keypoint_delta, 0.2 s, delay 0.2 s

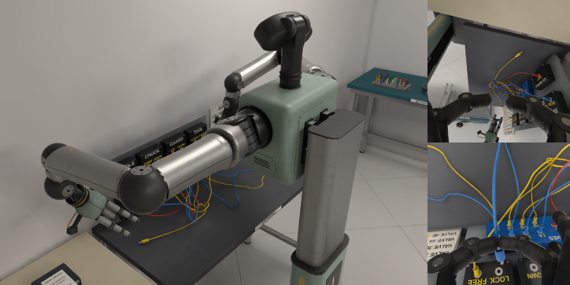R 8 825 1490, -24 96 13, -65 -6 -76, 0, tips 0 -10 129, 23 78 145, 0 6 131, -23 77 145. L -329 747 928, 30 83 47, -84 0 54, 17, tips 0 18 128, 23 -100 131, 0 -16 131, -23 -100 131. Base. Camera 1077, -1 47 88, 100 2 0

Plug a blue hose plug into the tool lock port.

R444524550505500512498500506t500508495i500500500m500488492r500500500 L499500500497501502504501497t500500500i500497497m500499500r500497497
